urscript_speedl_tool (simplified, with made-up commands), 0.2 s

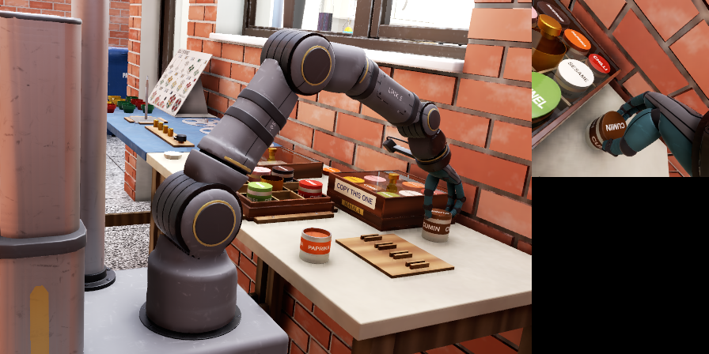R 378 318 1087, 0 100 0, 89 0 46, 44, tips 12 11 104, 17 68 105, 4 67 105. Base. Camera 1175, 2 25 97, 100 -9 0

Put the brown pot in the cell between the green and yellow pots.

speedl(in_tool([0.002, -0.005, -0.086, 0.00, 0.00, -0.04]), a=5)
rq_move(163)
set_thumb([0.000, 0.000, 0.000])
set_index([0.000, 0.000, 0.000])
set_middle([0.000, 0.000, 0.000])
set_base([0.000, 0.000, 0.00])
